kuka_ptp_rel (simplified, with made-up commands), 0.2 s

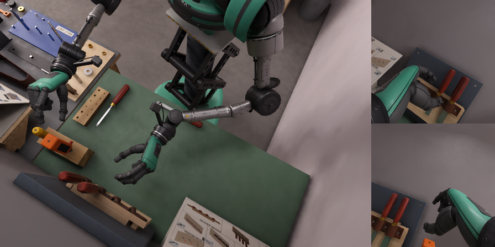R joints 41 24 -41 92 11 -8 44, 640 11 1144, 65 61 -45, 48 13 87, 37, tips 15 12 124, 15 82 125, 6 44 74, -10 40 66, -21 39 60. L joints 13 38 -26 109 -44 -42 144, 602 233 1078, 89 -40 -21, -45 -82 -36, 45, tips 15 -17 125, 24 -76 125, 6 -76 125, -10 -40 66, -22 -40 60. Torso joints 341. Base. Camera 545 414 1732, -26 -21 -94, -70 71 4

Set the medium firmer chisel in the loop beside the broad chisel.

R: PTP_REL {A1 0.00, A2 0.03, A3 -0.02, A4 -0.09, A5 0.03, A6 0.11, A7 0.02}
R: GRIP(36.0)
L: PTP_REL {A1 -4.23, A2 2.51, A3 2.78, A4 0.13, A5 -9.75, A6 8.73, A7 6.91}
L: GRIP(44.5)
